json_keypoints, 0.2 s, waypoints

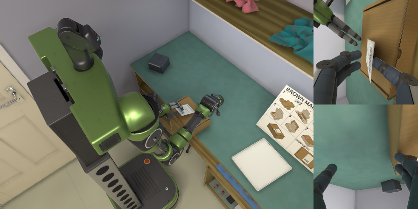R 604 -34 853, 15 51 -85, -95 30 1, 107, tips 0 -63 145, 12 60 147, -12 62 147. L 413 20 893, 83 -19 -52, -52 5 -85, 17, tips 0 19 145, 12 -16 146, -12 -16 146. Base. Camera -48 -636 2121, 25 52 -82, 82 -57 -11
{"right": {"points": [586.5, -94.3, 954.6, 664.6, -52.6, 851.8, 543.9, -14.6, 853.4], "thumb": [0.0, -62.8, 145.5], "index": [11.5, 59.8, 147.1], "middle": [-11.5, 61.9, 146.7]}, "left": {"points": [313.7, 43.2, 955.4, 403.6, 20.9, 876.9, 423.2, 19.1, 908.7], "thumb": [0.0, 18.8, 144.6], "index": [11.5, -16.0, 146.5], "middle": [-11.5, -15.5, 146.3]}, "base": [0.0, 0.0, 0.000]}

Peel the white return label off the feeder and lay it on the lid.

{"right": {"points": [558.2, -94.3, 952.0, 637.9, -53.0, 850.1, 516.7, -14.7, 850.1], "thumb": [0.0, -63.5, 145.3], "index": [11.5, 60.9, 147.1], "middle": [-11.5, 62.2, 145.9]}, "left": {"points": [293.5, 102.7, 981.1, 384.8, 80.8, 904.0, 403.8, 79.0, 936.1], "thumb": [0.0, 17.0, 145.2], "index": [11.5, -16.1, 146.4]}, "base": [0.4, 0.0, -0.001]}
